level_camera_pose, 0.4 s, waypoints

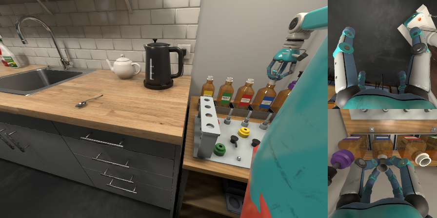R 550 182 571, 0 100 1, -52 -1 85, 18, tips 0 -15 123, 16 0 122, 0 16 123, -15 0 122. L -530 125 -26, 0 100 0, 68 0 73, 126, tips 0 73 123, 73 0 123, 0 -73 123, -73 0 123. Base. Head -47 33. Camera 415, 0 54 84, 100 0 0
R638545393500600501448499585018t500500500i500500500m500500500r500500500 L367531243500600500568500573126t500500500i500500500m500500500r500500500 B500500500 E500500

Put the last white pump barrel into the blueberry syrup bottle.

R638551393500600501448499585003t500518489i476500485m502474484r523500486
